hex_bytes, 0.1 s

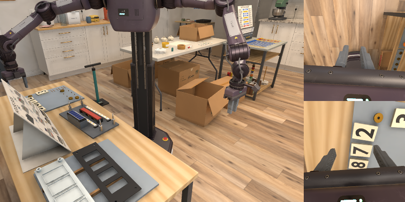R -831 502 1171, 0 100 0, 54 0 84, 85. L 385 501 874, 0 100 0, -81 0 -59, 26. Base. Camera 618, -1 46 89, 100 1 0

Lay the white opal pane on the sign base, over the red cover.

7FB8027FD8008008003A18057FD805800800800C3E8058D775A
